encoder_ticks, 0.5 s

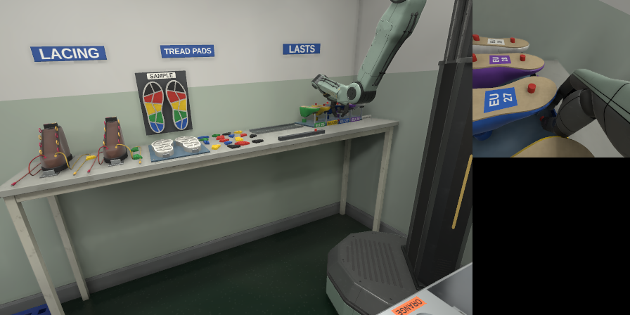R joints 54 23 82 -44 -108 117, 275 -531 872, 0 -34 -94, -100 -5 1, 8, tips 20 37 148, 21 75 150, 8 52 90, -13 48 80. Torso joints 671. Base. Camera 292 1085 1111, 38 -87 -31, -92 -38 -7
2658,2308,2986,1548,822,3383,8,20,37,148,21,75,150,8,52,90,-13,48,80,671,0,0,2048

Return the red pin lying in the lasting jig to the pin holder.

2672,2370,2874,1586,789,3429,8,20,36,149,21,75,151,8,52,90,-13,48,80,671,0,0,2048
